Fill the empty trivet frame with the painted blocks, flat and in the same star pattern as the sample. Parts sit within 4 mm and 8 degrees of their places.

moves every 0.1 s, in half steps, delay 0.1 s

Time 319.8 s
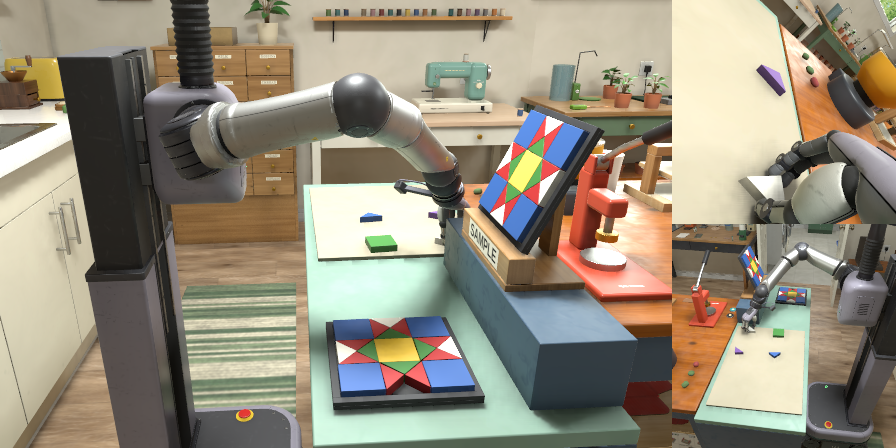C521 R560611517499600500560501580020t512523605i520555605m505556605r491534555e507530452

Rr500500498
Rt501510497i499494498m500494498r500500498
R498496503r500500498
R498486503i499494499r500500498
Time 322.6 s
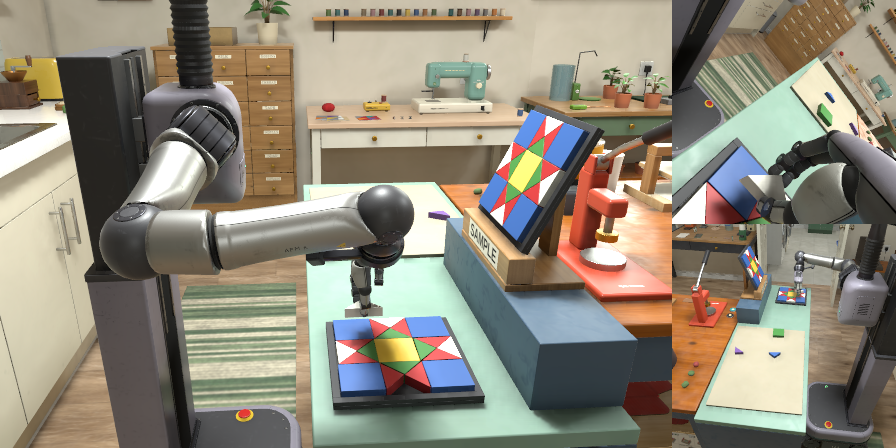C521 R511599418499600502494498600018t512525604i520555605m506555605r491536547e444559403

R547520384
R538532407
R526534435
R513530463
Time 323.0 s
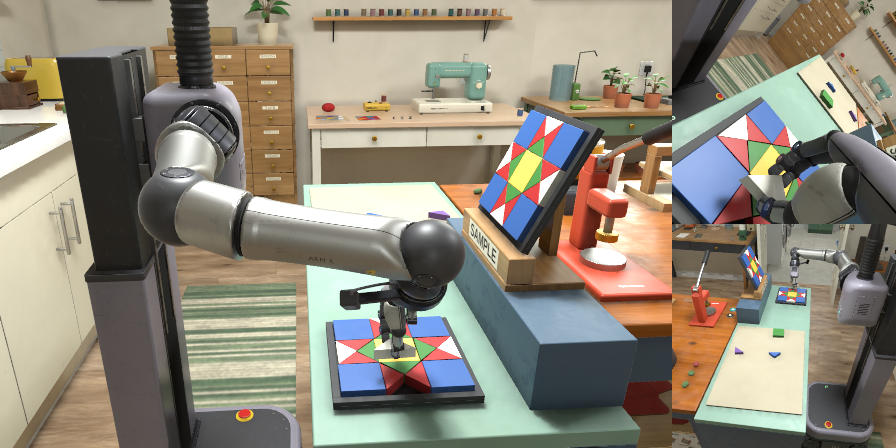C521 R519603398499600502493498600018t512525604i520555605m506555605r491536547e458548404

R505520486
hold
hold
hold
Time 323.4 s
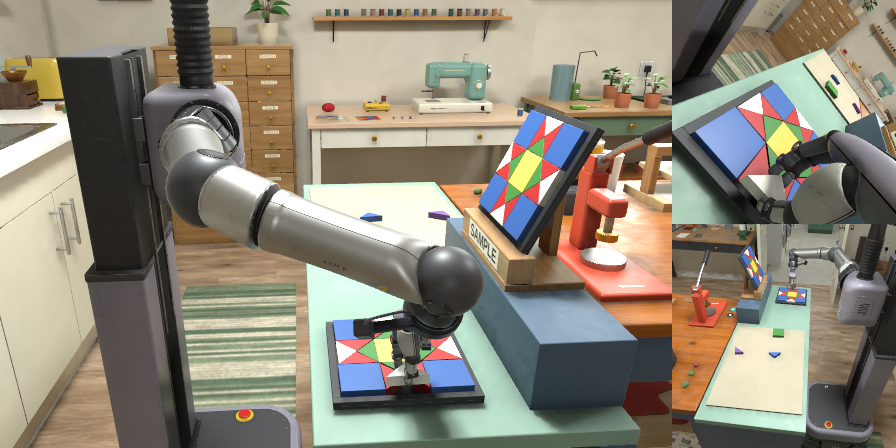C521 R522606394500600500493500600018t512525604i520555605m506555605r491536547e461546405

Rt500509498i499494498
hold
hold
R490502508
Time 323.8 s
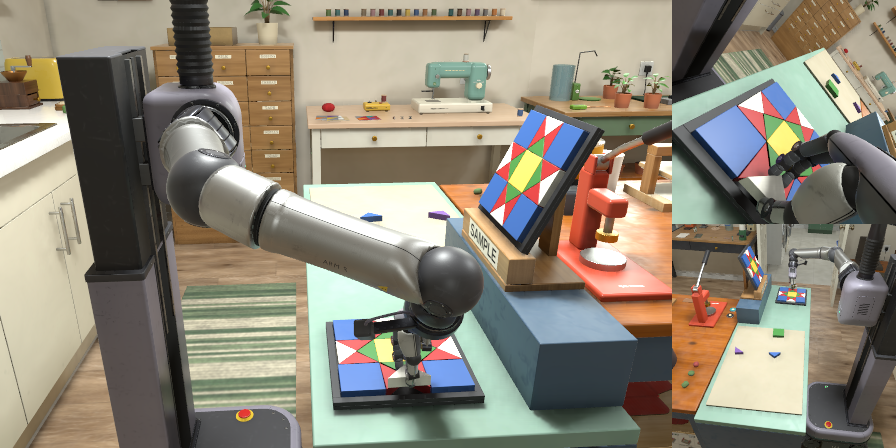C521 R522606394500600500493500600018t512524604i520554605m506555605r491536547e461546405

R490504508502498501500
R490508508
R490508508
R492508509
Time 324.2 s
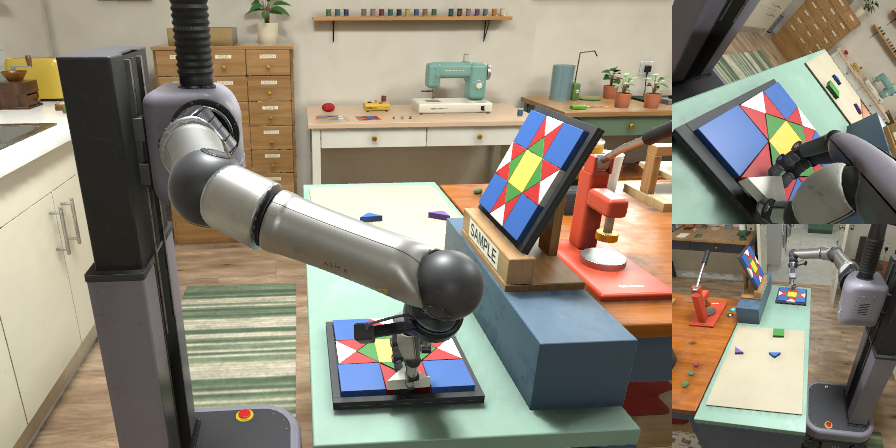C521 R522607394500600501492499600018t512524604i520554605m506555605r491536547e462546405

R492508509t501511497m500496499
R492506511499500502500
R493502514
R494500515
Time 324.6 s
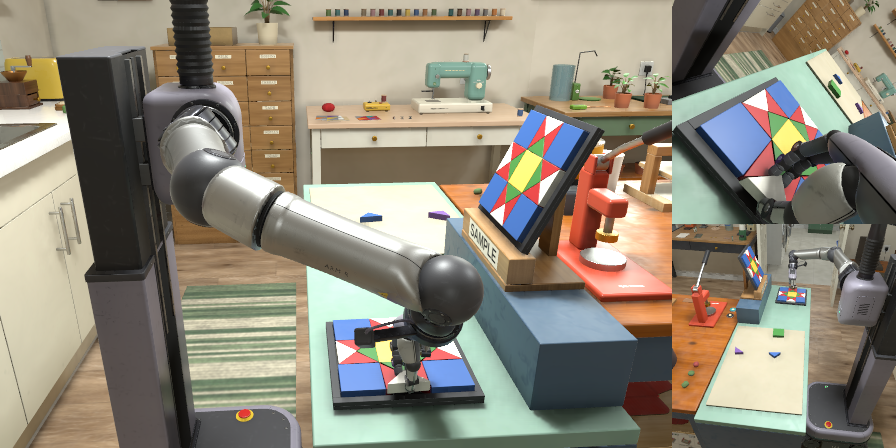C521 R522609394500600500492500600018t511524604i520554605m506555605r491536547e462546405

R493500514
R494500513
hold
R492498509
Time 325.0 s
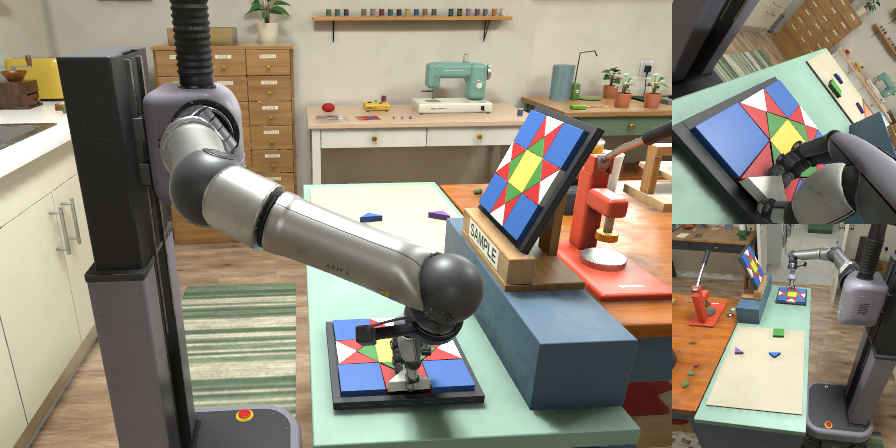C521 R522609395499600500492500600018t511524604i520554605m506555605r491536547e462546405

hold
R491498506
Rt502510498
hold
hold
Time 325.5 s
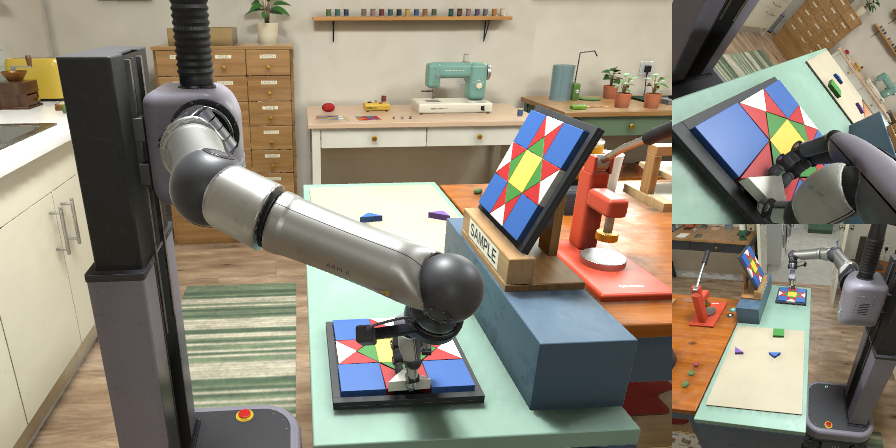C521 R522609395499600500492500600018t512524604i520554605m506555605r491536547e462546405

hold
hold
R492500509500502500500
hold
hold
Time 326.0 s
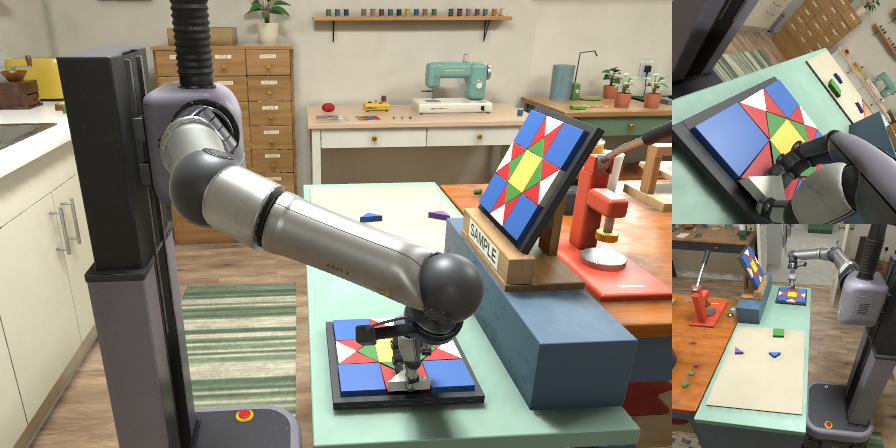C521 R522609395500600500492500600018t512524605i520554605m506555605r491536547e462546405

hold
R492498509t501505498i499497499m500498499
R492496509t499500500i500499500m500499500
Rt500499500i500501500m500502500
R492496509t500498500i500503500m500503500
R492486509t500497500i500504500m500504500
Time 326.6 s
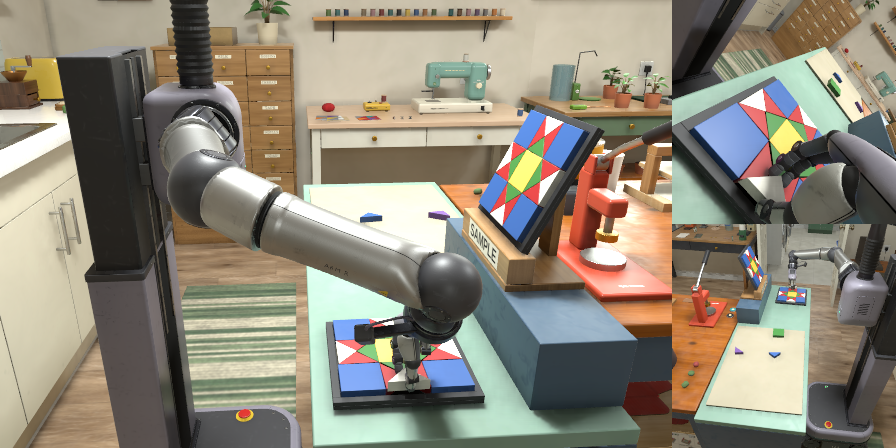C521 R522609395500600500493500600021t512522605i520555605m506556605r491536547e461546405

R493470507502502501500t500492500i500508500m500507500r500499502
R492450504502506501500t501494500i500505500m500505500r500499504
R494432498499512502500i500504500r500499504
R494422491499524502500r500499505
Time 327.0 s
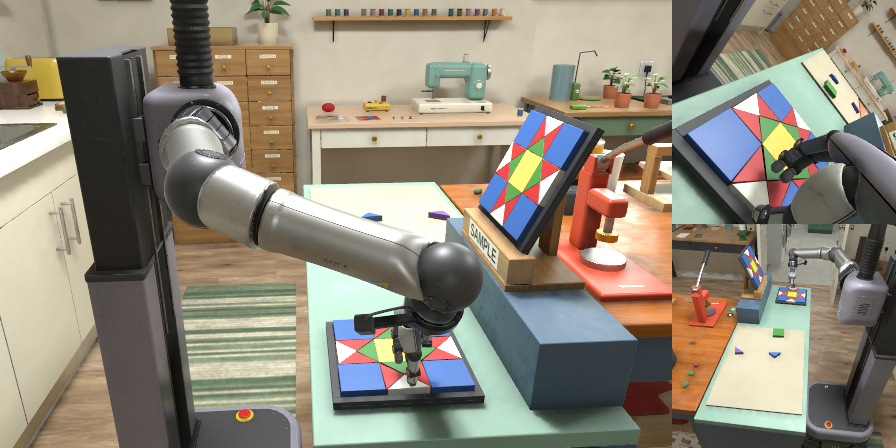C521 R522603395500600501495499600034t512516605i520562605m506563605r491535550e459546405

R497418483499538502500r500499504
R498418474502552501500r500499504
R500424468502560501500
R500442468502560501500
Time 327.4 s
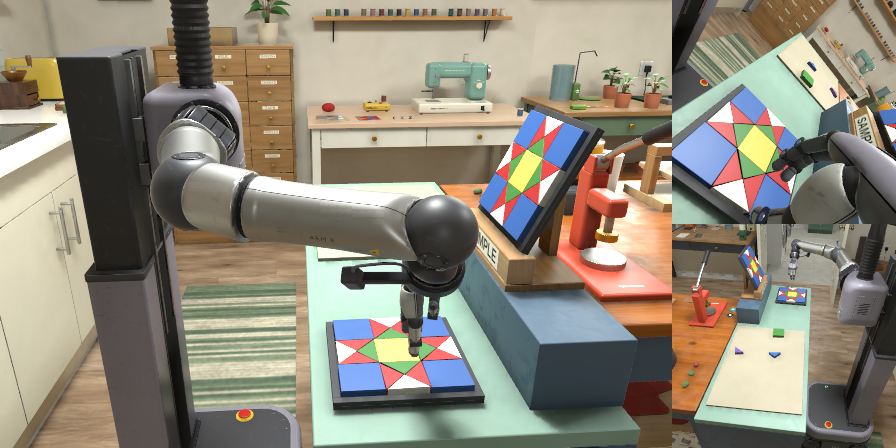C521 R523590391500600500513500599035t513515605i520563605m506563605r491534554e456547404

R501462474499554502500
R500482483499540502500
R498494492500526500500
R496502499502514501500
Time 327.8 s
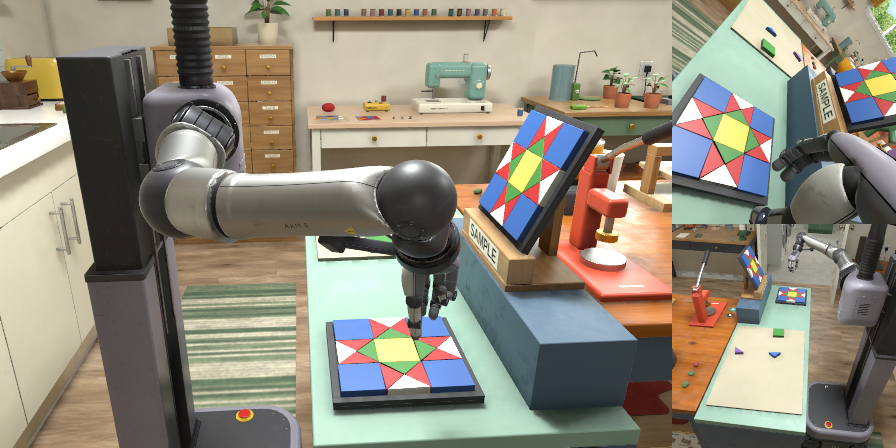C521 R524582385500600500545500590035t513515605i520563605m506563605r491534555e454549403

hold
hold
hold
hold
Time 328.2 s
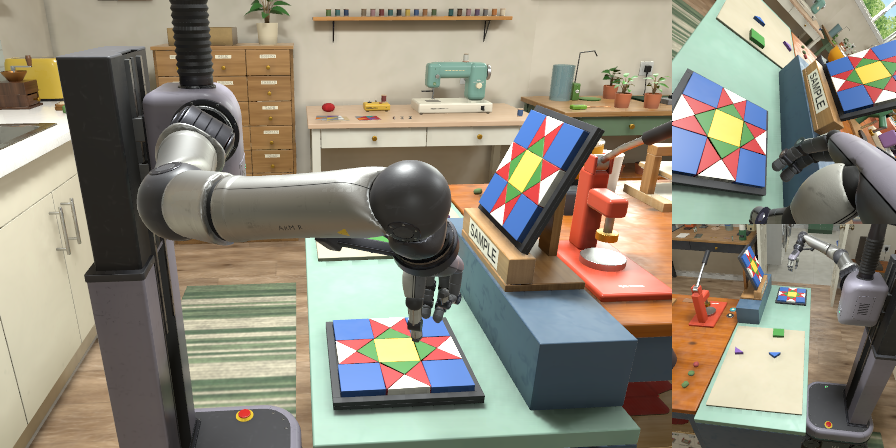C521 R524582383500600501550500586035t513515605i520563605m506563605r491534555e453549403

hold
hold
hold
hold
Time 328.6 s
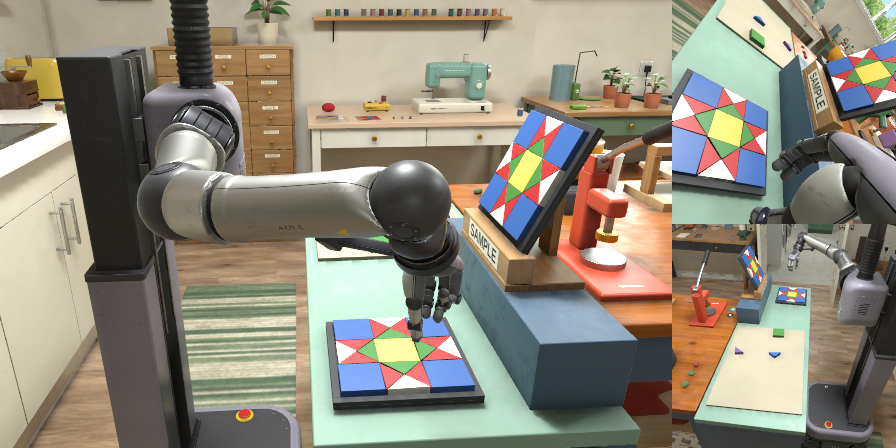C521 R524582383500600501550500586035t513515605i520563605m506563605r491534555e453549403

hold
hold
hold
hold
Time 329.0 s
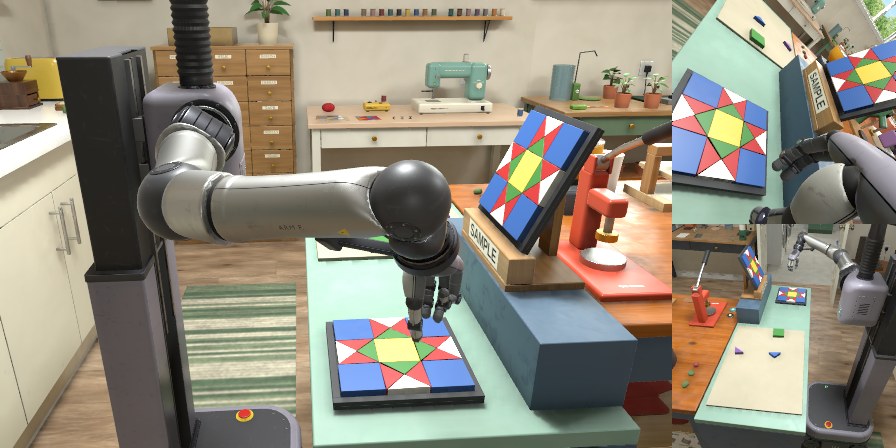C521 R524582383500600501550500586035t513515605i520563605m506563605r491534555e453549403

done
